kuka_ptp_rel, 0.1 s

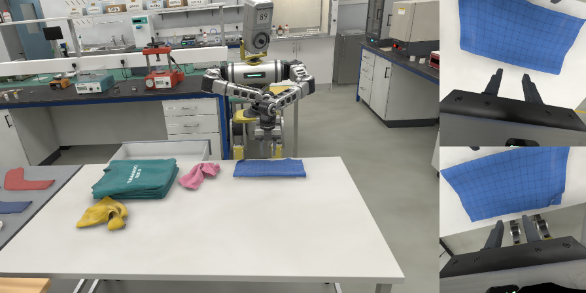R joints 96 2 -105 82 95 -76 81, 433 58 924, 5 0 -100, -3 -100 0, 40. L joints 89 7 -97 51 94 -84 -137, 566 51 925, 0 0 -100, 3 100 0, 42. Torso joints 418. Base. Camera 1856 11 1571, -90 -12 -42, -10 99 -8

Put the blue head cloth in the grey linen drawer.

R: PTP_REL {A1 -1.23, A2 -0.26, A3 -0.61, A4 -0.59, A5 -0.99, A6 0.80, A7 -0.04}
L: PTP_REL {A1 -1.14, A2 -0.04, A3 -0.18, A4 -0.31, A5 -0.64, A6 0.95, A7 -0.17}
